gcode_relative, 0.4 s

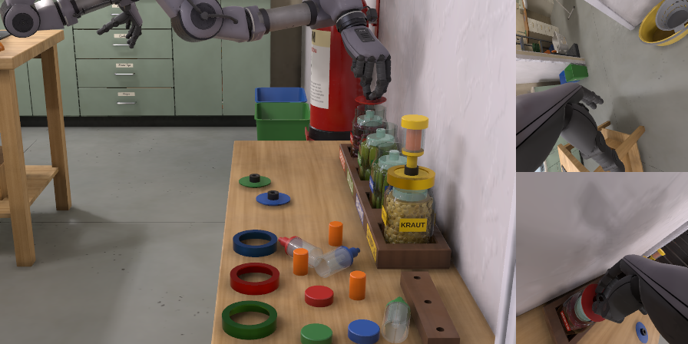R 543 -489 167, 0 0 -100, 3 -100 0, 13, tips 15 33 124, 22 60 124, 5 61 125, -12 43 56, -28 40 50. L 274 436 180, -48 48 -73, -87 -29 39, 96, tips 15 12 123, 26 -105 124, 5 -106 125, -16 -106 122, -40 -102 103. Base. Camera -376 -1706 507, 44 84 -33, 88 -47 0

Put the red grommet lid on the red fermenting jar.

T1 G91 G1 X1.8 Y1.0 Z-8.1 A-2.3 B2.1 C0.0 S0.0
T1 M100 (thumb) 0.5 4.4 -1.9
T1 M100 (index) -0.5 -2.2 -0.5
T1 M100 (middle) 0.0 -1.6 -1.1
